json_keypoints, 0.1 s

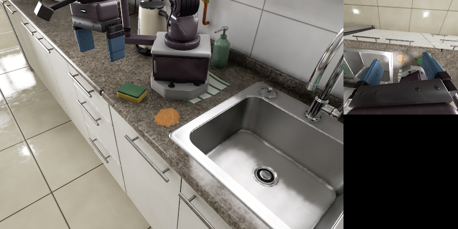R 331 -174 1199, 13 3 -99, -51 -86 -9, 94. Camera 818 27 1449, -75 -5 -66, -9 100 2
{"arm": {"points": [315.5, -178.0, 1317.5, 359.9, -125.7, 1203.7, 301.7, -223.2, 1193.3]}}

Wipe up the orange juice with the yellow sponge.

{}
